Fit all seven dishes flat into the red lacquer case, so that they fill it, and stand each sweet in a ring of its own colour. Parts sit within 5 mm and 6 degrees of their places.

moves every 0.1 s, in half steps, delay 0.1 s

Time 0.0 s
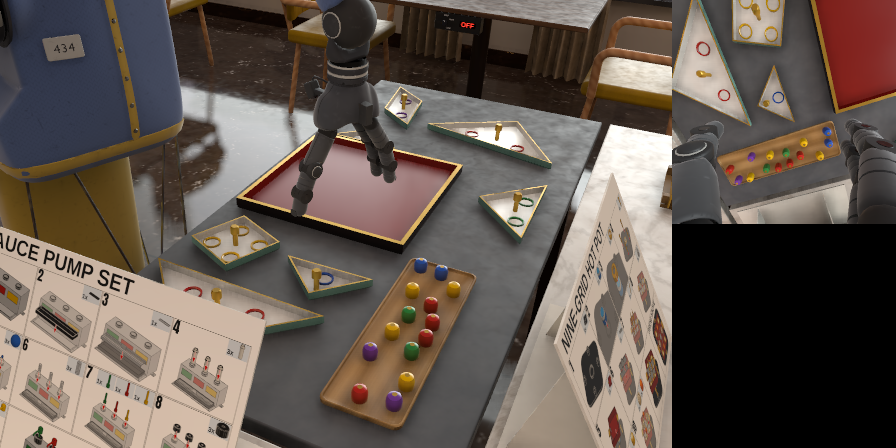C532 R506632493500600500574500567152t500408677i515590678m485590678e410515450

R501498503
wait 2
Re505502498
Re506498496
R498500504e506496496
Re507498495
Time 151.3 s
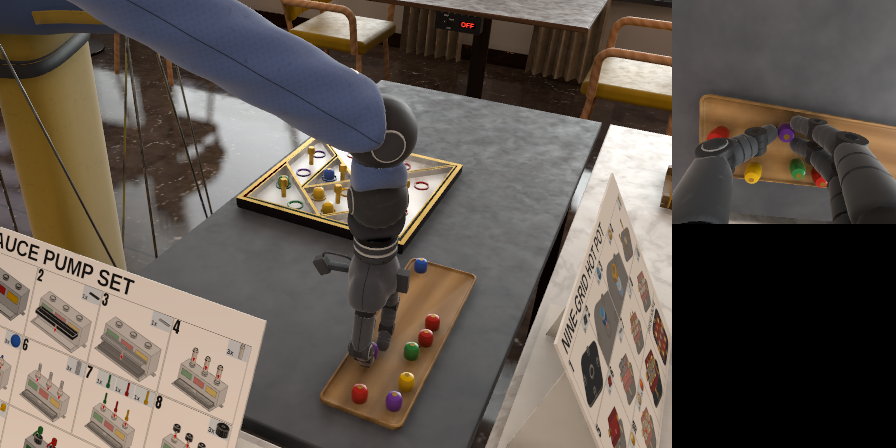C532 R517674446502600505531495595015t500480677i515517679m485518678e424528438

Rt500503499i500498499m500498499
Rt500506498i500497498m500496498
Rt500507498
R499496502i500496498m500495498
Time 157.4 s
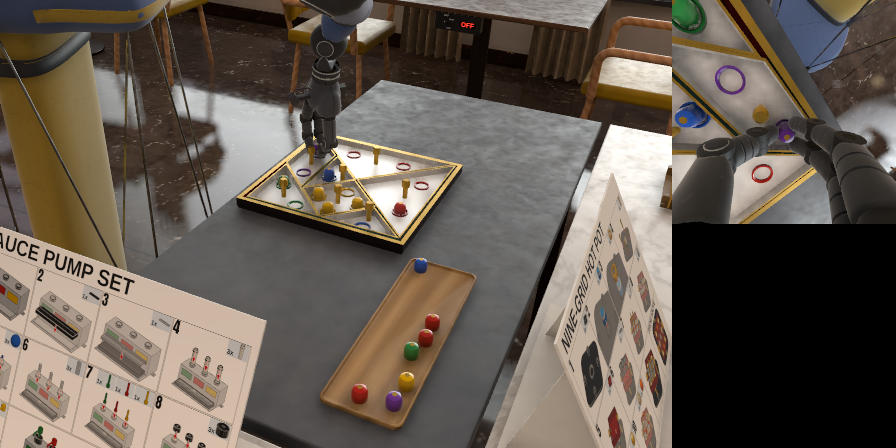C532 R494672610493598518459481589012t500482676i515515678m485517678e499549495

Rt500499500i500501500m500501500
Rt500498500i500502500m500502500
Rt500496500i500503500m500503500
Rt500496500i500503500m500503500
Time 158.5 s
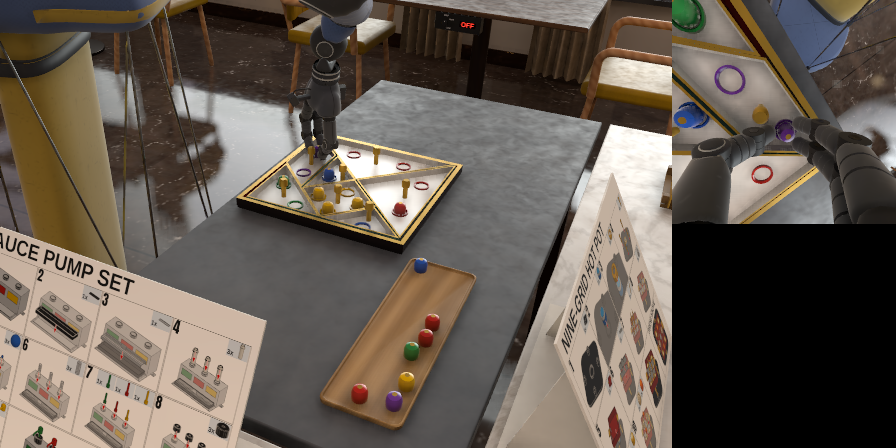C532 R494672610493598518459481589021t500478676i515520678m485522678e499549495

R499480502t500497501
R498458504t500499500i500501500e502474492
R499440497t500501500e501458485
R513436469i500501500e484448461
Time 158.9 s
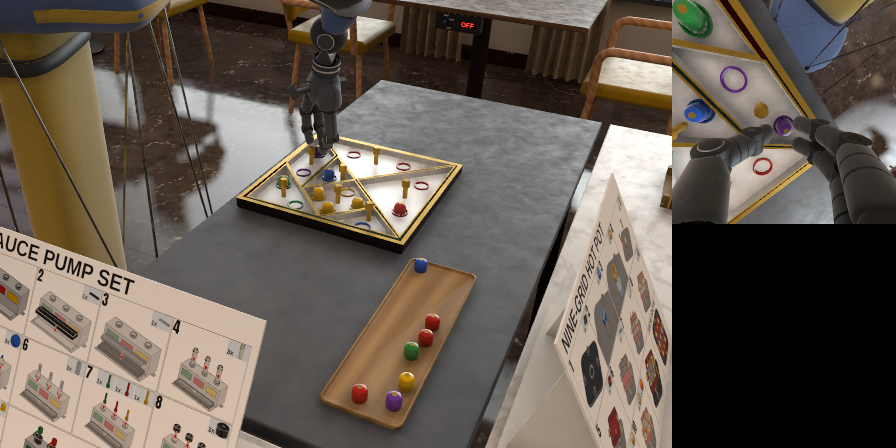C532 R494666610494598518459481589023t500475677i515521678m485522678e499547495

R531446433498498499500e463446435
R541468402497496501500e446454420
R549488388497496501500t500498500i500503500m500502500e437466420
R552496385496496500500e437470424
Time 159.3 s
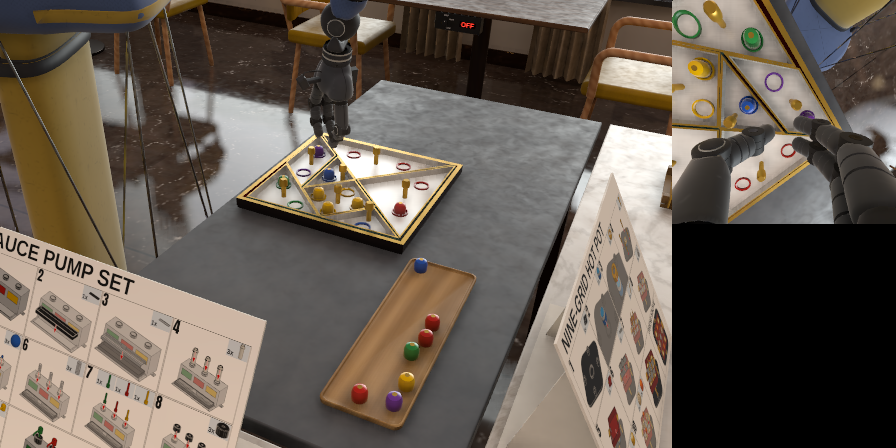C532 R501658595493598517458482589023t500477677i515521678m485522678e493536483

R553498383496496498500
R550498384496494498500
R551496383495496497500
R552496385495496497500e449478455
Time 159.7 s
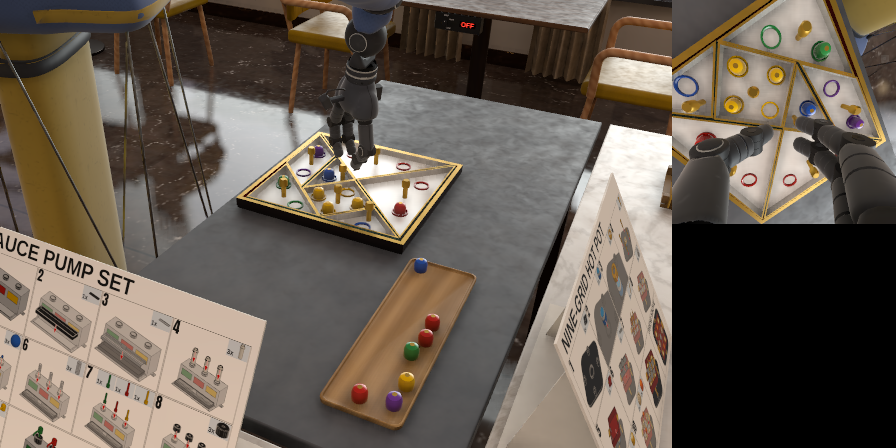C532 R513657569493599515454484588027t500475677i515524678m485524678e479531468

R553498383496496500500e456478463
R551498383496496500500e457480465
R550498384495496497500e458486468
R550496384495496497500e462486473
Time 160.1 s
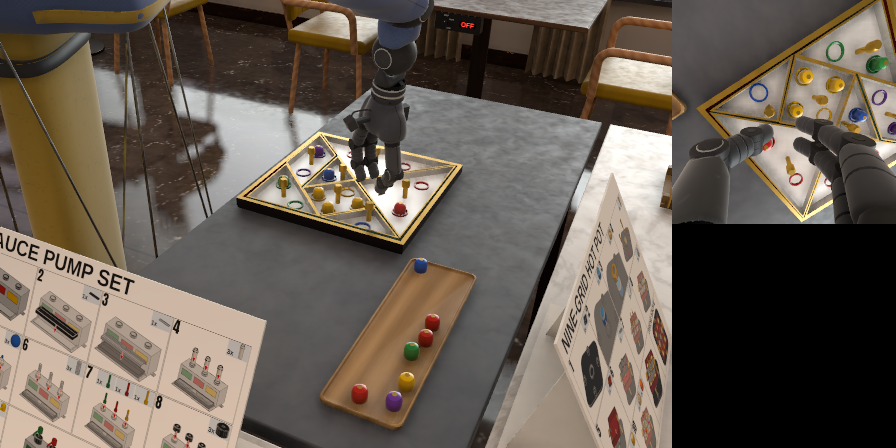C532 R524657544493599513452486587027t500475677i515524678m485524678e469526460

R551496383495496497500e470492479
R551496383495496497500e477490484
R551498387495496497500e485490490
R549508392495496497500e491496496
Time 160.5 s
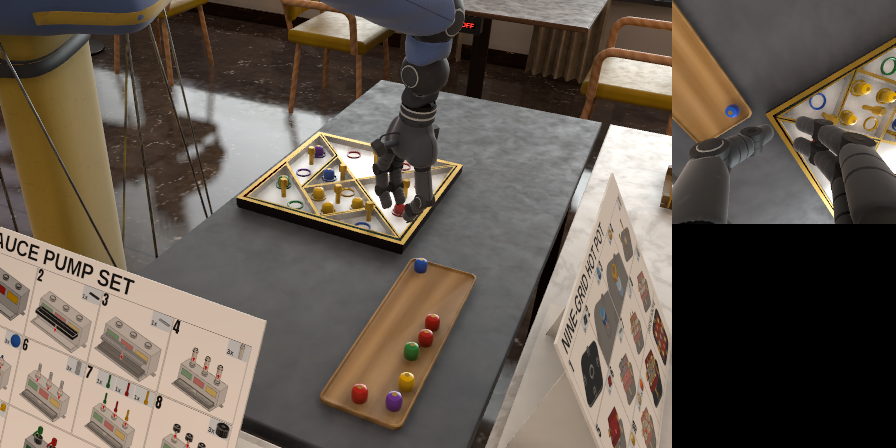C532 R535657519494599510449488585027t500475677i515524678m485524678e462523455

R541520407496496498500
R525534441
R508544475
R501532498
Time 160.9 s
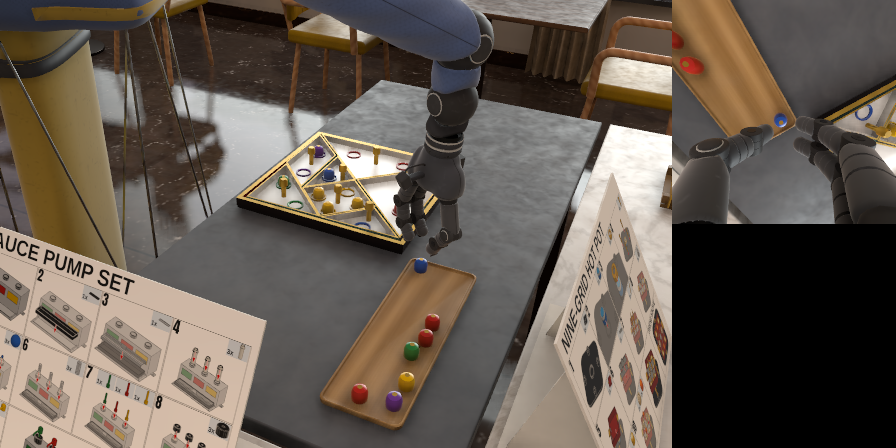C532 R542663502494599509447489584027t500475677i515524678m485524678e461524454

R498516504
R498506504
hold
R498498504
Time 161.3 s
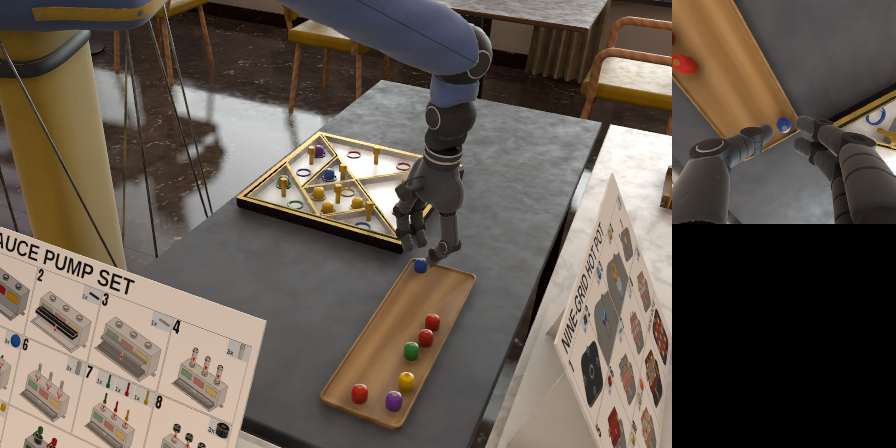C532 R542667502495599508447490584027t500475677i515524678m485524678e462527455

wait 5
R499496502
hold
hold
hold
R499502502
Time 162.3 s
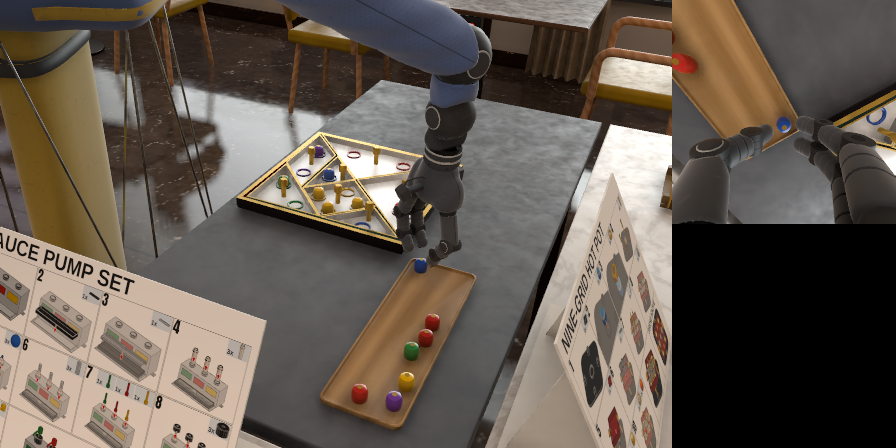C532 R543667502495600508447490584027t500475677i515524678m485524678e462527455

R499510502
R497520501
R497524501t500505500i500495500m500495500
R497522501t500506500i500494500m500494500
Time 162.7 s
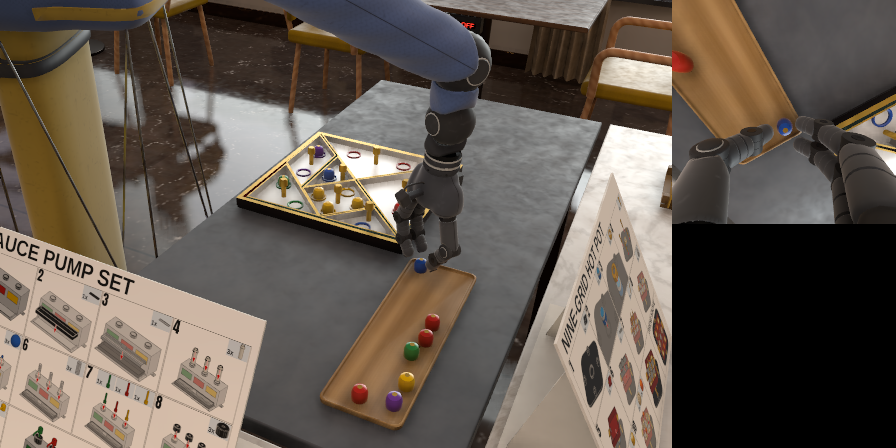C532 R543671502495600508447490584027t500475677i515524678m485524678e463528456

R496514503t500506500i500494500m500494500
R496506503t500506500i500494500m500494500
R499500502t500506500i500494500m500494500
Rt500502499i500498499m500498499
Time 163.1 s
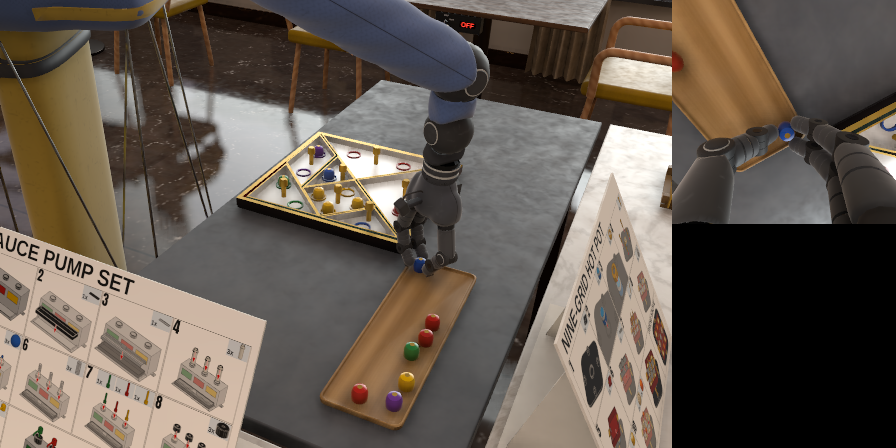C532 R542674502495600508447490584014t500482677i515518679m485517679e463530456

Rt500504498i500496498m500497498
Rt500507496i500494497m500495497
Rt500508497m500494498
Ri500493498
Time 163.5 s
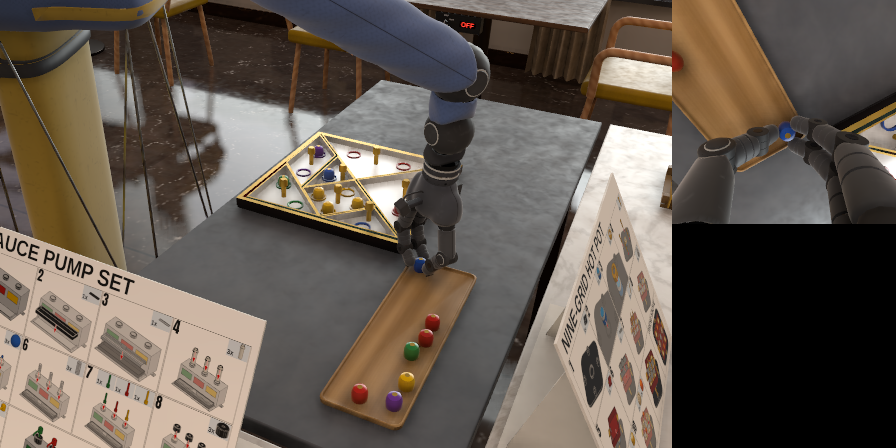C532 R543674502495599508447490584012t500483676i515517678m485516678e464530456

hold
R497496501
R497488501
R499476502
R498450504499496502500
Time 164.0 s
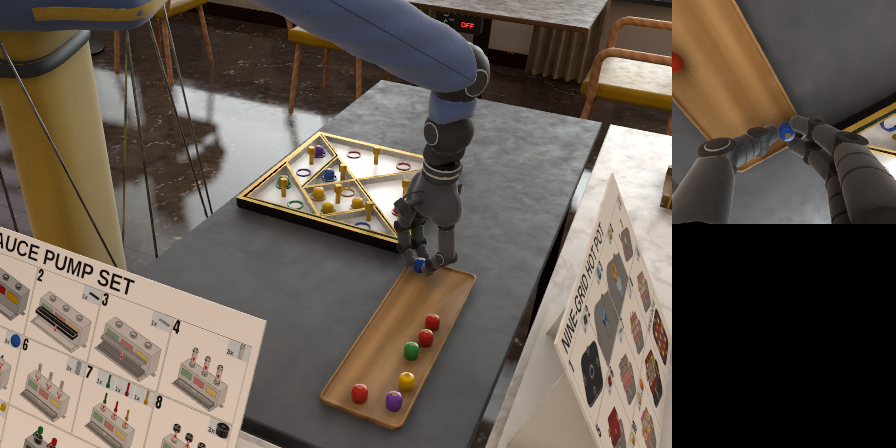C532 R542673502495600508447490584011t500483677i515517678m485516678e463530456

R494428508498490504500
R476422535498476513500
R455434569497462521500e545466531
R438460594493454523500e570478548
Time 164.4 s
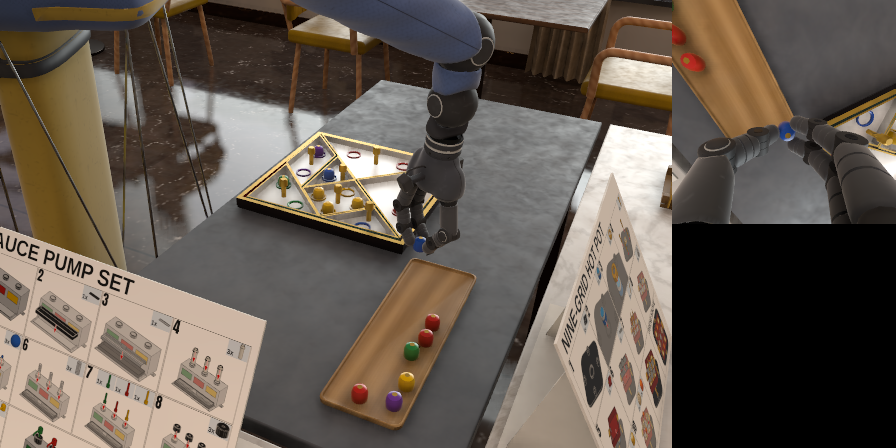C532 R540661504491599507441489580011t500483677i515517678m485516678e463524456

R427484607492452525500e584486561
R426504606490452524500e593480577
R432506598489456522500e596480585
R447522572492470516500e571504568
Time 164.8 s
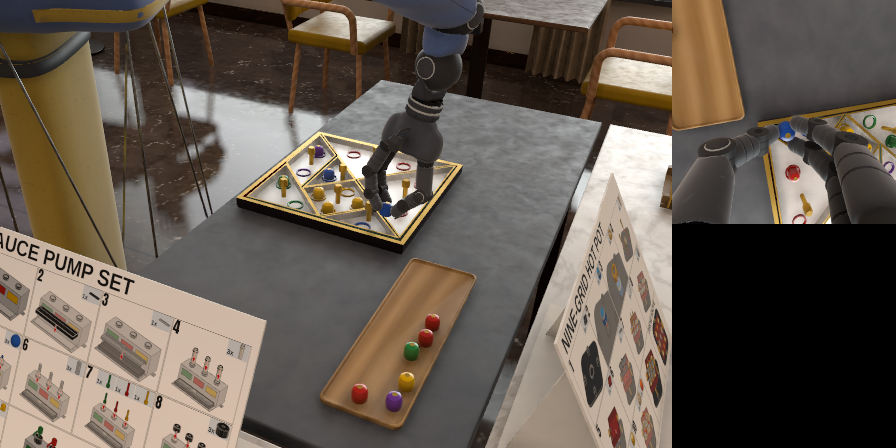C532 R526657524475597496420482557011t500483677i515517678m485516678e478519467

R464538545497486510500e541522543
R482534518500496504500e521524521
R495520506e507520508
R498508504e503510504
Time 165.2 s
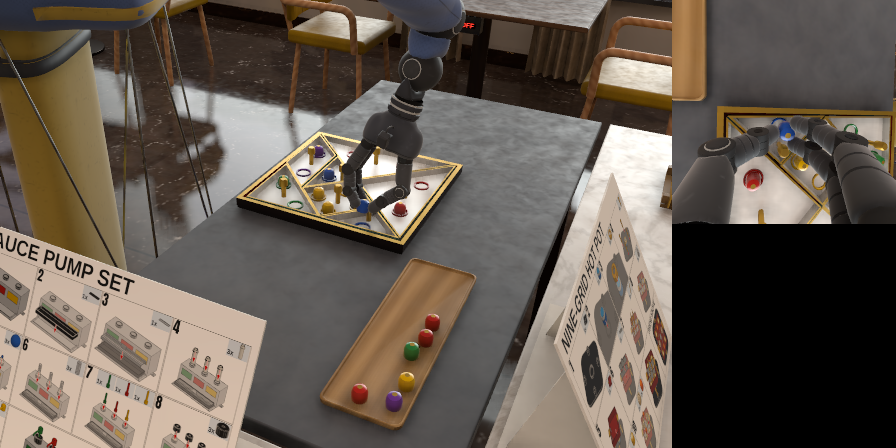C532 R518663534469594489414477546011t500483677i515517678m485516678e488521476

R496506503e503508504
Re502504501
hold
hold
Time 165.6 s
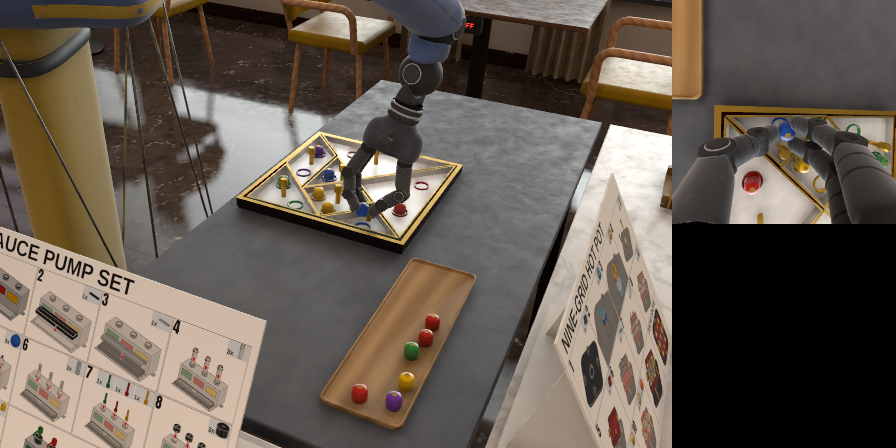C532 R519665535469594489414477546011t500483677i515517678m485516678e489521477

hold
R498504504
R500512504
R499518502
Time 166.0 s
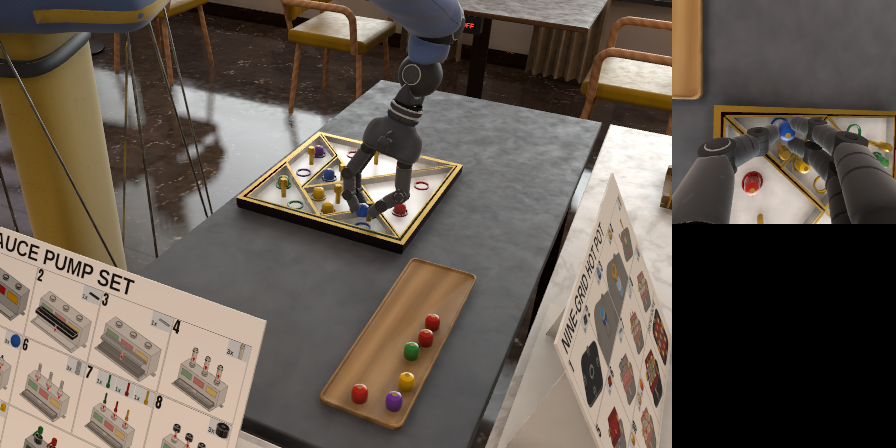C532 R519665535469594489414477546011t500483677i515517678m485516678e489522477

R499520502
R500520504
R502516505
R503510504
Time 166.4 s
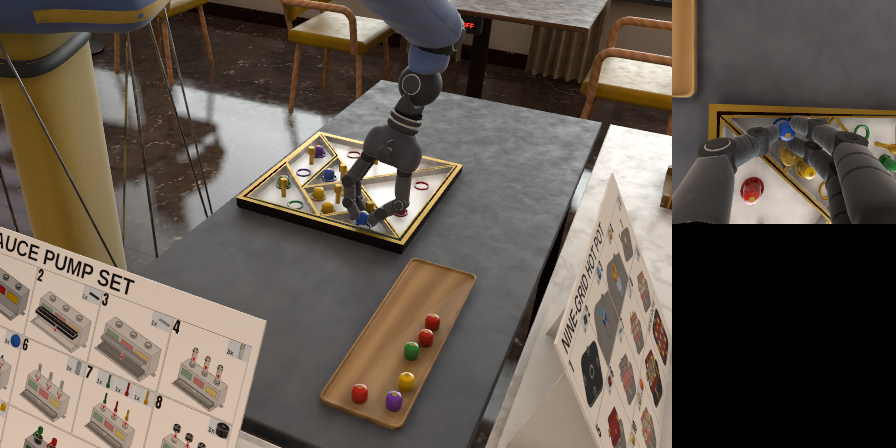C532 R519670535468594489414477546011t500483677i515517678m485516678e490525478

R501506503t500506498i500495498m500496499
Rt500502499i500498499m500499499
Rt500499500i500501500m500501500
Rt500497500i500502500m500502500
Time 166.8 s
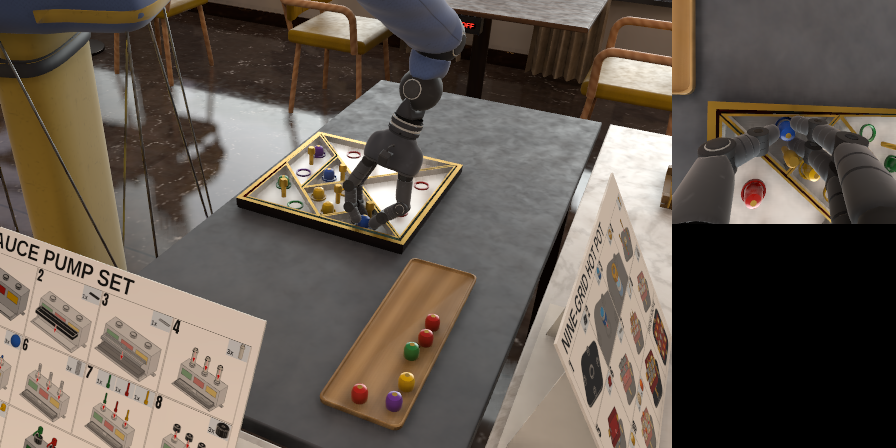C532 R519672535469594489414477546012t500483676i515518678m485516678e490526479

Rt500496500i500503500m500503500
Rt500495501i500504500m500504500
R497498501t500495501
Rt500494501i500501500
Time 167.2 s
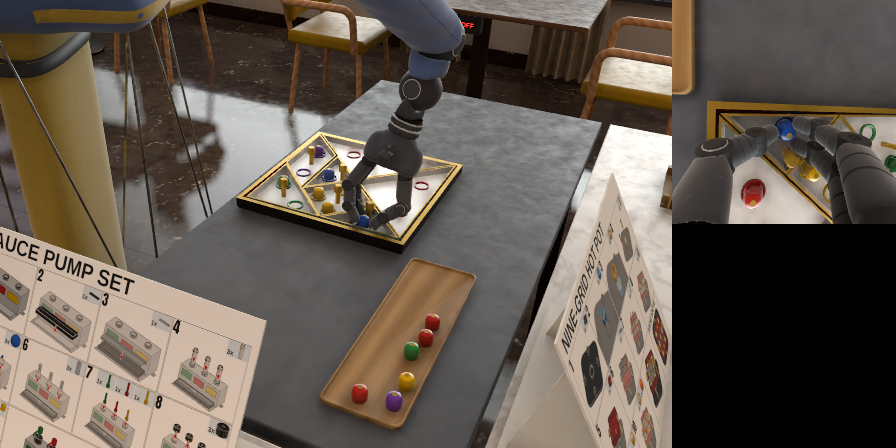C532 R519672535469594489414477546017t500481676i515521679m485520678e490526479

Rt500494501
hold
Rt500495502
Rt500495502
hold
Rt500494502
R497492501
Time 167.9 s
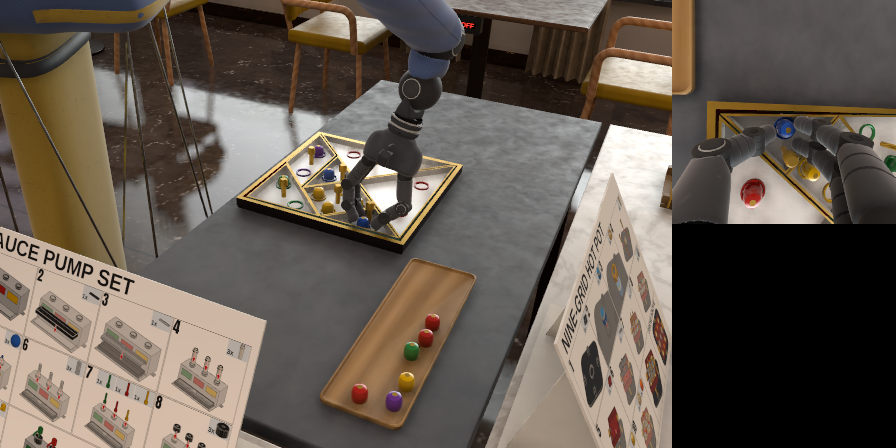C532 R519672535469594489414477546021t500478676i515522679m485521678e490526479

R497484501
R496468500
R494454495t500502499
R494438475t500504499
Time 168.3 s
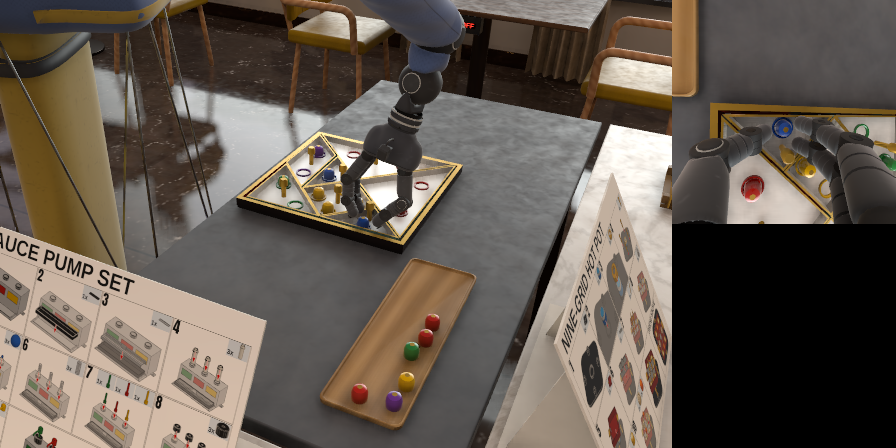C532 R519668535469594489414477546027t500473678i515522679m485521678e489525478

R494436448501504498500e459458456
R493452414503508495500e433464436
R490478388504512493500t500498500i500502500m500503500e415486424
R491494378504514491500e407494425
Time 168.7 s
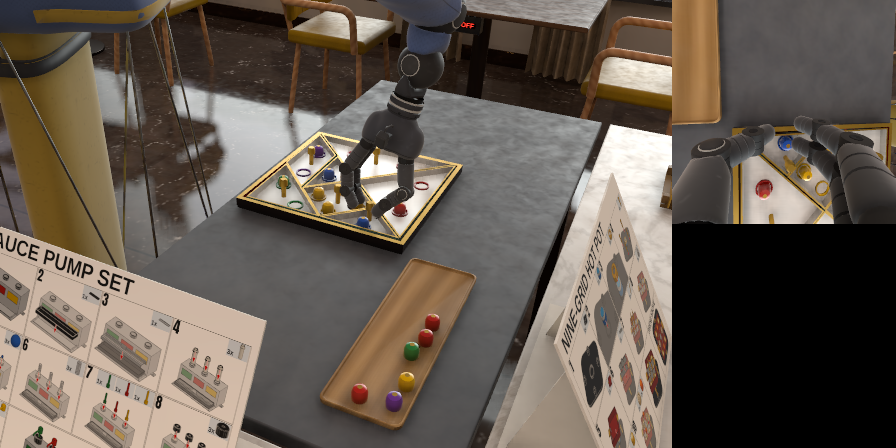C532 R518657521471595491415479548023t500477677i515522679m485522678e479516468

R493498374503514490500m500502500
R491496378503512490500
R490494379501512489500
R491494378501512489500e415500451
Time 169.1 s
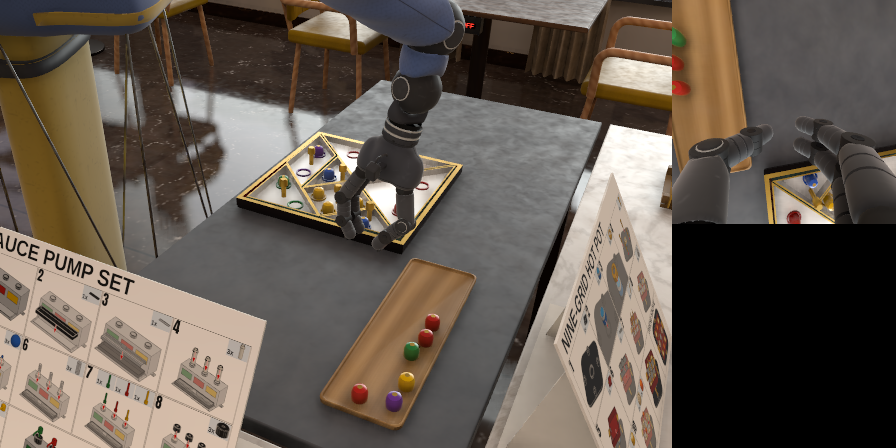C532 R517657495477597497419483556027t500474677i515524679m485524678e460516453

R490496375501514489500e418500458
R490496375501514489500e424502465
R489498377501512489500e428506469
R491496378501512489500
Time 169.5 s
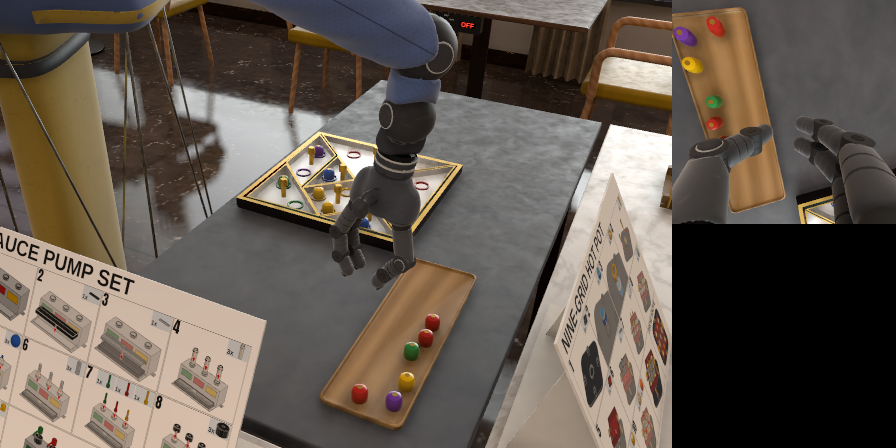C532 R515657468484599501424487564028t500474677i515524679m485524678e441516444

R491496378501514489500
R489496377501514489500
R489498378499512488500
R492506389499510488500e471506490
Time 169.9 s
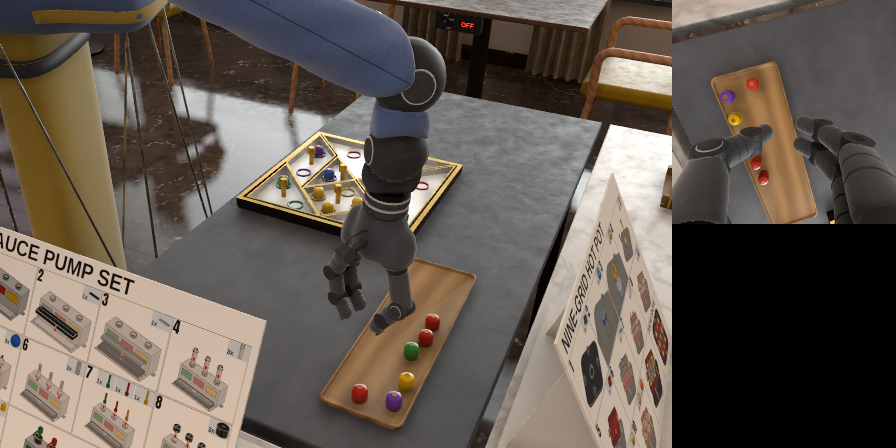C532 R514657442491600504430491570028t500474677i515524679m485524678e427517438

R493518405500510491500
R496532440498506495500
R497542474e513532504
R499530497e513526504
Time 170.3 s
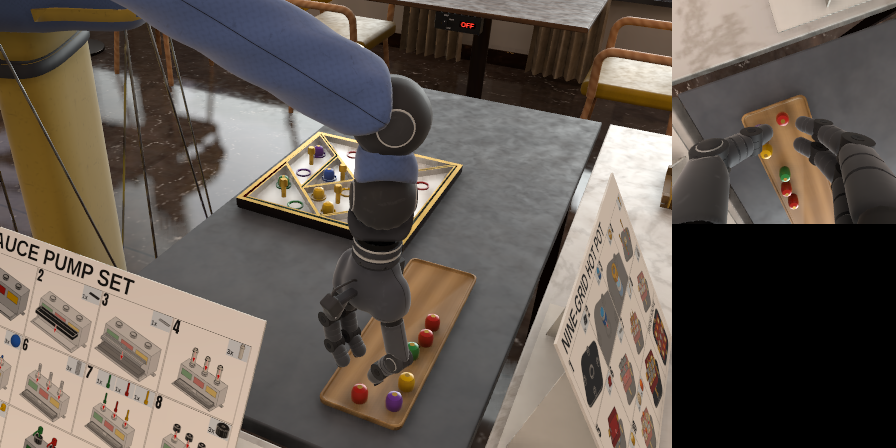C532 R513663425496600505433494574028t500474677i515524679m485524678e423519437

R498516504e512516504
R500502504e512506504
hold
R496498503
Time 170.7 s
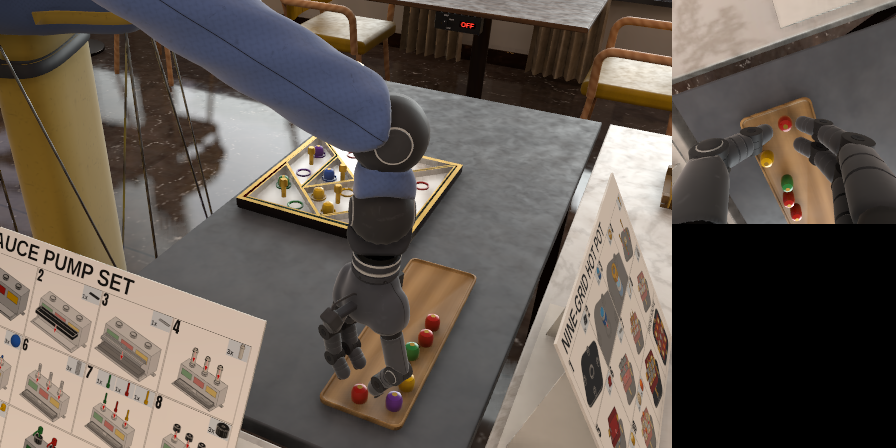C532 R513667424497600504433495574028t500474677i515524679m485524678e424522437

hold
hold
hold
R497504501
R497512501
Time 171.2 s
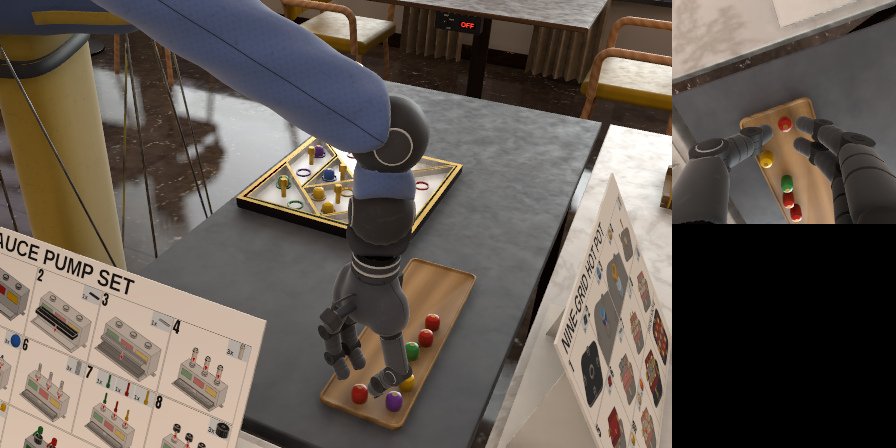C532 R513667424497600504433495574028t500474677i515524679m485524678e424522437

R497522501
R499526502t500505500i500494500m500495500
R498522504t500506500
R498516504t500506500i500494500m500495500
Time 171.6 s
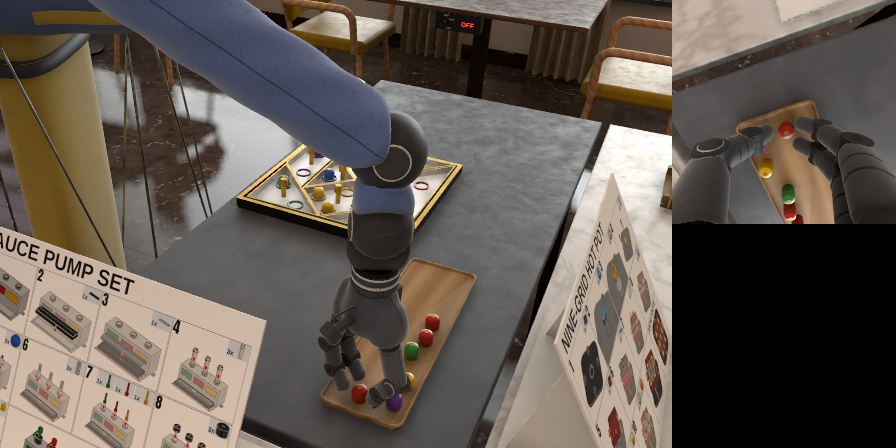C532 R513672424496600504433495574023t500477677i515522679m485522678e426524438

R498506504t500506500i500493500m500494500
R498500504t500506500i500493500m500495500
Rt500502499i500498499m500499499
R497498501t500504498i500497498m500498499
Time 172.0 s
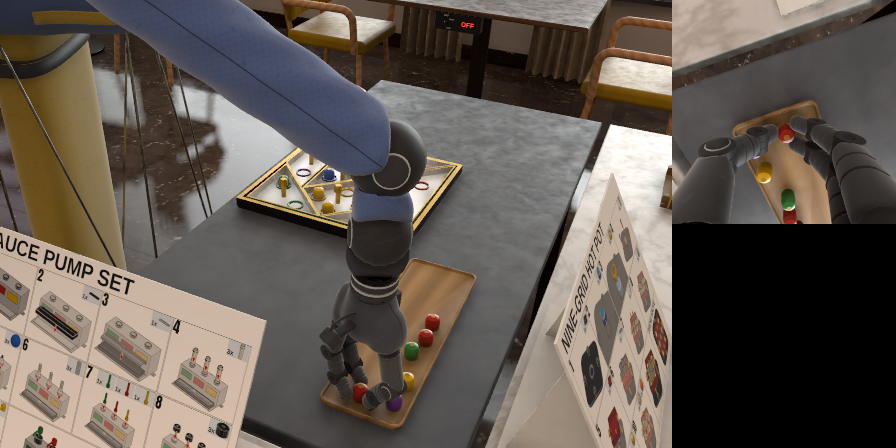C532 R513674424497600504433495574013t500481678i515516680m485517679e427525438

R497498501t500507497i500495497m500495498
Rt500509497i500493497m500493498
Rt500508497
Rt500508497
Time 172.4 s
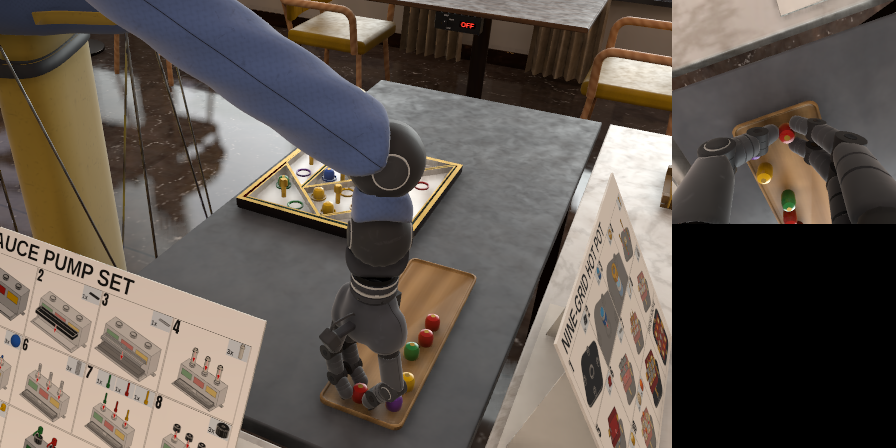C532 R513675424497600504433495574012t500482677i515516678m485517678e427525438

hold
R497490501i500493498
R497480501
R499460502
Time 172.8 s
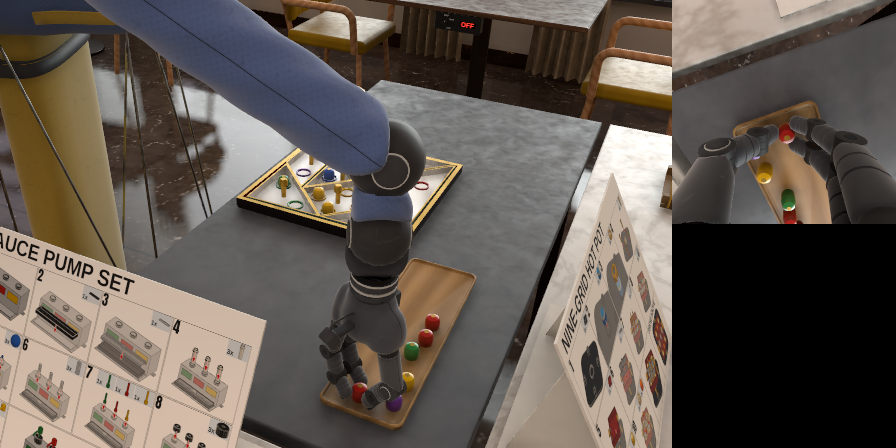C532 R513674424497600504433495574012t500482677i515516678m485517678e427525438

R501440507
R506422529
R511420554
R519444588e514484503
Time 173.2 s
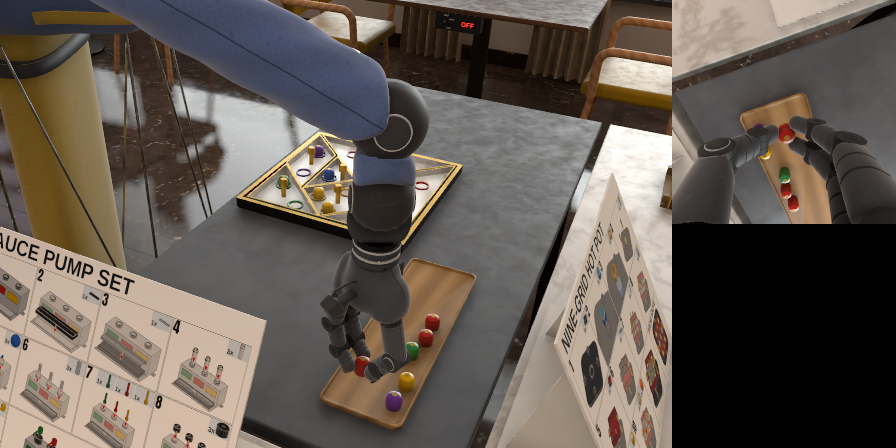C532 R513661428497600504433496574012t500482677i515516678m485517678e422522437

R528474612501502503500e537490511
R530494624e551500514
R532496625e552506517
R528496623500502500500e552502517
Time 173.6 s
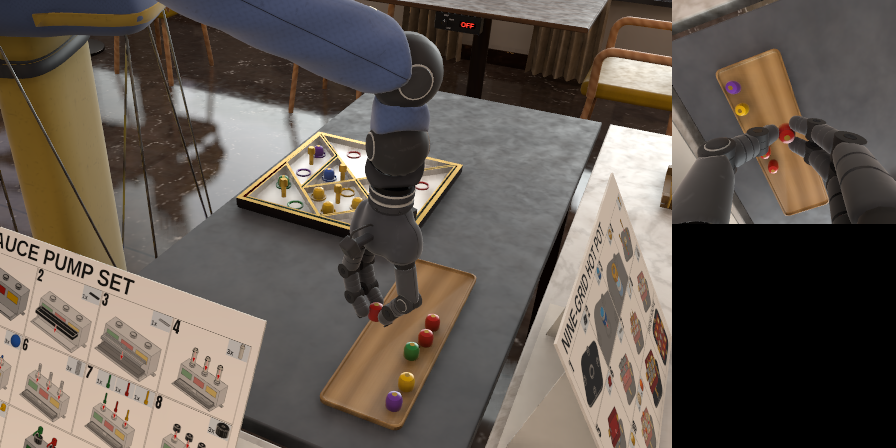C532 R519656450496600503434495575012t500482677i515516678m485517678e425519438

R527498627e559500520
R526498624e563502522
R528496623503502499500e562506524
R528498623e565508527
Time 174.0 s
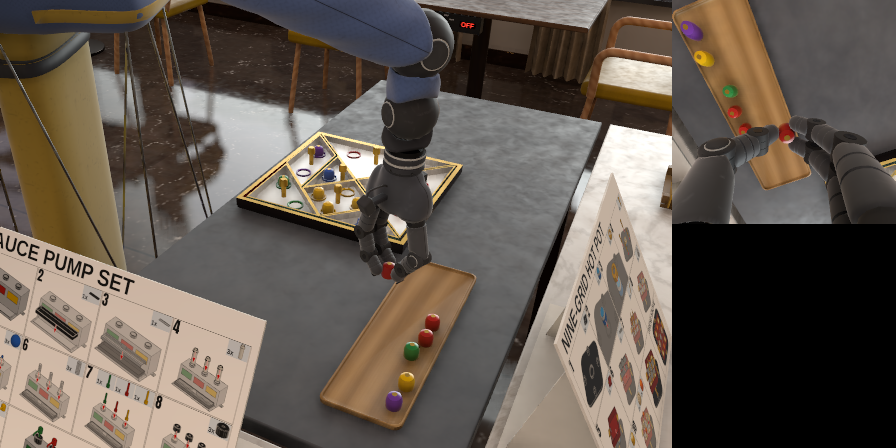C532 R526656476497600503434496575012t500482677i515516678m485517678e437519442

R529496626e571504533
R528496623e574506536
R530496624502502501500e575506542
R528496623
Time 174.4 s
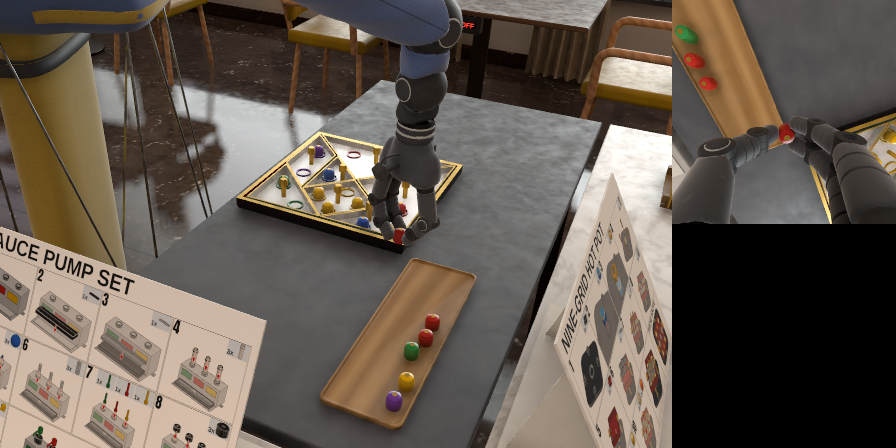C532 R532656502497600503435495576012t500482677i515516678m485517678e451519448

R529496626
R528496625500502500500
R528498625e580510559
R529496621e578504563
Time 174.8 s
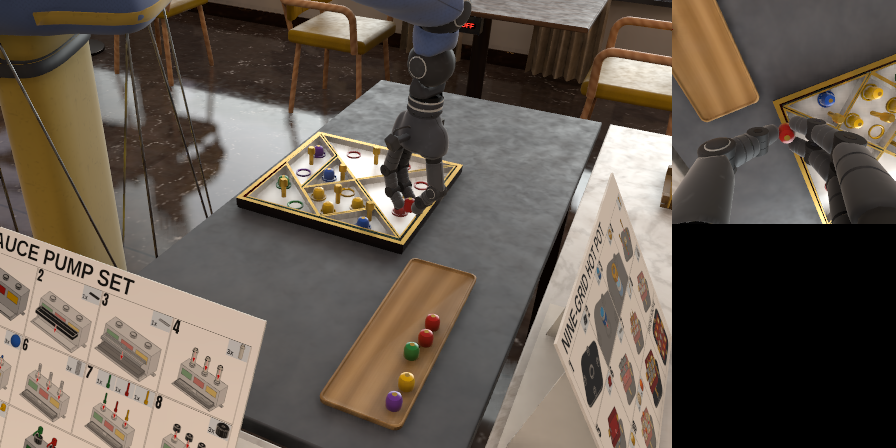C532 R539656528496600503436495577012t500482677i515516678m485517678e468522459

R528496623e576512567
R527498622501502498500e573518569
R527498622e571516573
R528500621e569514577
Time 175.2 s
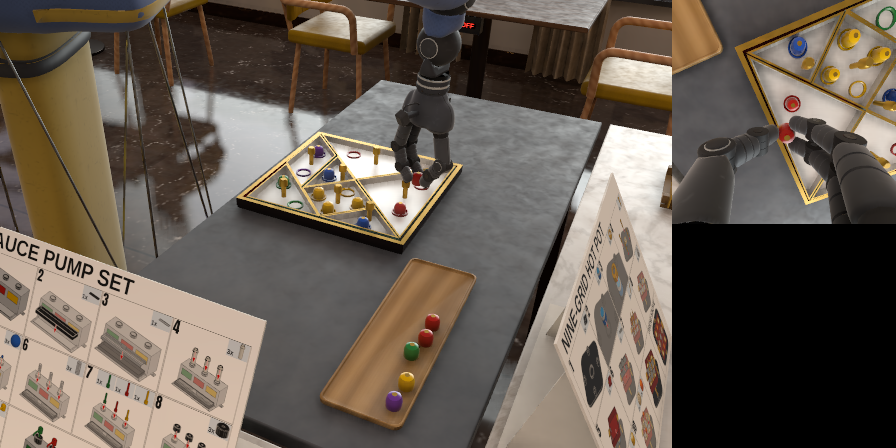C532 R545656553497600503437495578012t500482677i515516678m485517678e485523473

R526506615e563520576
R520516590e549524564
R512530562e532530547
R504536529e516528526
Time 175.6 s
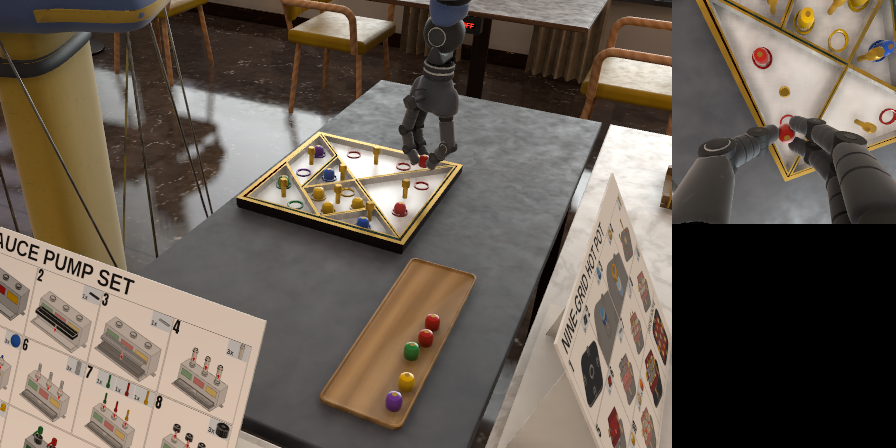C532 R550659574496600503437495578012t500482677i515516678m485517678e499526489

R500528509
R497514501
R497504501
R499500502
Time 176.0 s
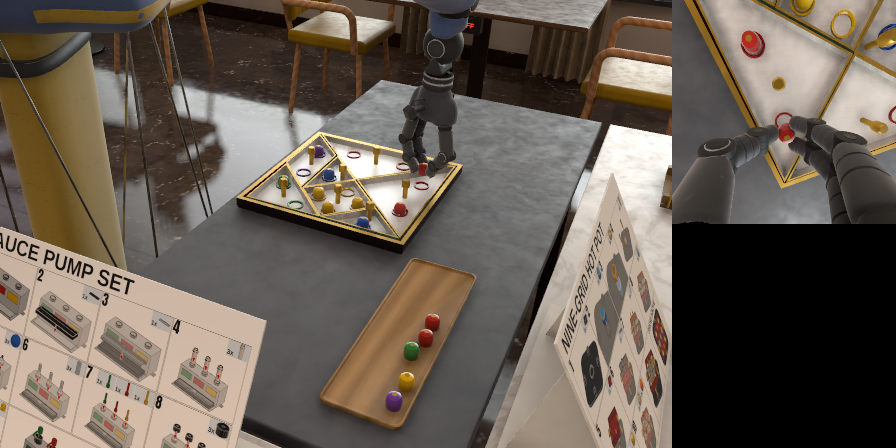C532 R551665577497600504437495578012t500482677i515516678m485517678e501530493

hold
hold
R499498502
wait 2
R496502500
